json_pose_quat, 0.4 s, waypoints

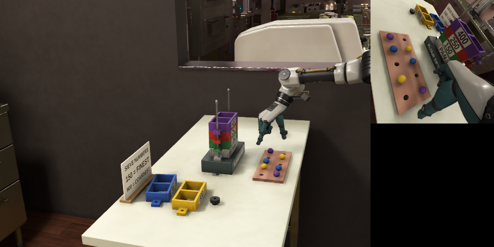R 382 -591 826, 0 0 -100, 87 50 0, 69, tips 15 -12 123, 15 101 125, 6 44 75, -10 40 66, -21 39 59. Base. Camera 485 908 1375, 14 -94 -31, -99 -13 -5
{"arm": {"position": [0.382, -0.591, 0.826], "rotation": [0.001, -0.501, -0.865, 0.000], "gripper": 0.069, "thumb": [0.015, -0.012, 0.123], "index": [0.015, 0.101, 0.125], "middle": [0.006, 0.044, 0.075], "ring": [-0.010, 0.040, 0.066], "little": [-0.021, 0.039, 0.059]}, "base": [0.000, 0.000, 0.000]}

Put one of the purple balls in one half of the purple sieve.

{"arm": {"position": [0.383, -0.591, 0.808], "gripper": 0.045, "thumb": [0.015, 0.008, 0.124], "index": [0.015, 0.086, 0.125], "middle": [0.006, 0.044, 0.074]}}
